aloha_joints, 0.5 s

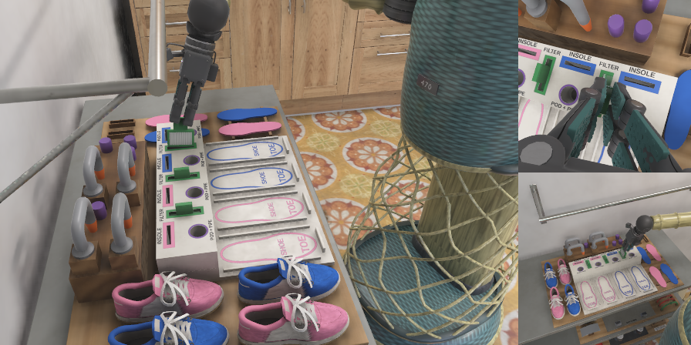R joints 93 61 91 123 -104 -76 85, 699 -227 166, 40 12 -91, -30 -92 -25, 9. Torso joints 568. Base. Camera 971 644 721, -37 -69 -63, -88 48 0
[1.626, 1.068, 1.594, 2.152, -1.823, -1.322, 1.479, 0.08, 0.568, 0.000, 0.000, 0.000]

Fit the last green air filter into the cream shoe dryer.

[1.662, 0.928, 1.553, 2.046, -1.757, -1.534, 1.451, 0.00, 0.565, 0.000, 0.000, -0.002]
